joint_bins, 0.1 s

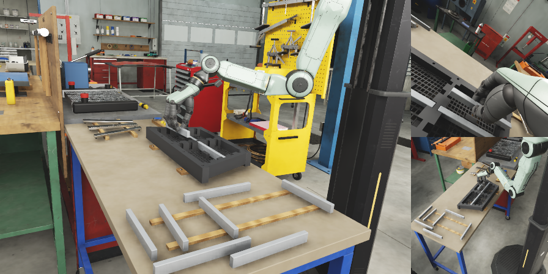R joints 13 9 95 24 -71 -34, 625 -27 96, 3 5 -100, 94 35 5, 7, tips 19 42 148, 31 67 150, 8 68 149, -13 52 68. Torso joints 815. Base. Camera 667 1161 398, -12 -95 -28, -99 11 5

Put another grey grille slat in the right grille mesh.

128 128 127 128 129 127 0 128 128 128 128 128 128 128 128 128 128 128 128 128 128 128 128
